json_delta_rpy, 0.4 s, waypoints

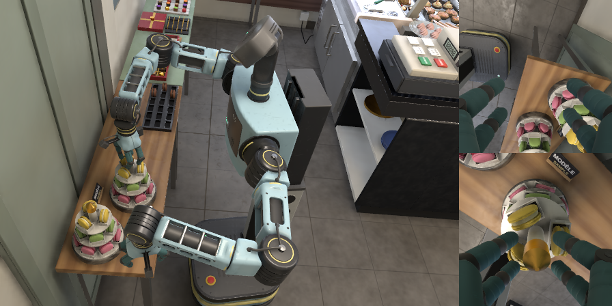R 453 -5 203, 0 -1 -100, 47 -88 1, 35, tips 18 -25 132, 19 26 131, -19 25 131, -19 -26 131. L 411 374 241, 2 -21 -98, 99 11 0, 63, tips 19 40 131, 19 -40 131, -19 -40 131, -19 40 131. Base. Camera 378 896 1203, -19 -66 -73, -98 16 11

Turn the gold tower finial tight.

{"right": {"position": {"x": 0.5, "y": -4.6, "z": 0.9}, "rotation": {"roll": 0.0, "pitch": 0.2, "yaw": 61.5}, "index": {"index_x": 0.0, "index_y": -0.4, "index_z": -0.1}, "middle": {"middle_x": 0.0, "middle_y": 1.5, "middle_z": -0.4}, "ring": {"ring_x": 0.0, "ring_y": 0.3, "ring_z": -0.1}}, "left": {"position": {"x": 0.0, "y": 0.4, "z": -0.2}, "rotation": {"roll": 0.2, "pitch": 0.0, "yaw": -0.6}, "thumb": {"thumb_x": 0.0, "thumb_y": -0.1, "thumb_z": 0.4}, "index": {"index_x": 0.0, "index_y": -0.4, "index_z": 0.0}, "middle": {"middle_x": 0.0, "middle_y": -0.4, "middle_z": 0.0}, "ring": {"ring_x": 0.0, "ring_y": 0.4, "ring_z": 0.1}}, "base": {"forward": -0.1, "left": -0.3, "turn_left": 0.0}}
